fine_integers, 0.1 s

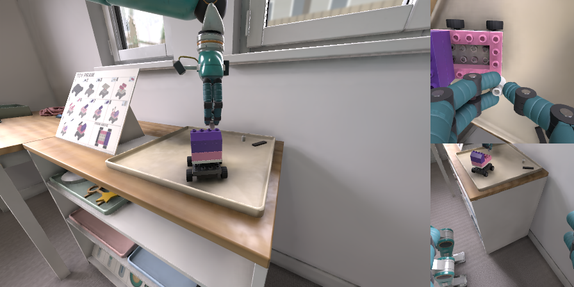R 364 -304 294, 22 82 -52, 97 -23 5, 126, tips 0 -75 146, 12 74 147, -12 74 147. L 457 293 131, -2 -2 -100, 70 71 -3, 2, tips 0 9 144, 12 -10 146, -12 -10 146. Base. Head 38 22. Camera 172 57 211, 73 57 -37, 62 -79 0
36406,-30362,29400,-18106,-14674,-10580,12610,0,-7488,14559,1151,7362,14674,-1152,7362,14674,45667,29272,13137,-11807,-28970,422,191,0,896,14441,1151,-963,14554,-1152,-1048,14601,0,0,0,6642,3842

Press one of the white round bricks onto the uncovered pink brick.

36398,-30331,29419,-18106,-14679,-10582,12610,0,-7487,14560,1152,7360,14675,-1151,7360,14675,45453,28722,11937,-11570,-29034,534,0,0,-111,13980,1151,-157,14222,-1152,-193,14268,-10,12,1,6637,3842
